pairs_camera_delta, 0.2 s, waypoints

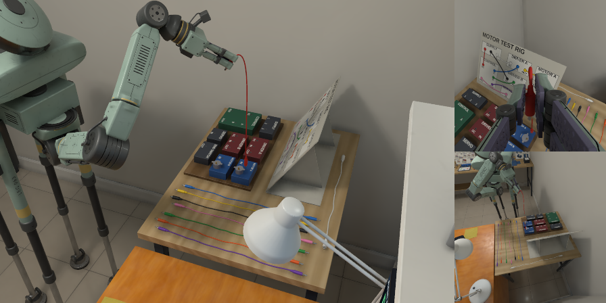R 4 -266 1259, 81 34 47, 20 60 -78, 11. Base. Camera 1059, 0 -79 -61

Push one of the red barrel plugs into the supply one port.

position x=-50 y=-24 z=+32 rotation rx=+0.0 ry=-2.7 rz=-1.5 grip=-10
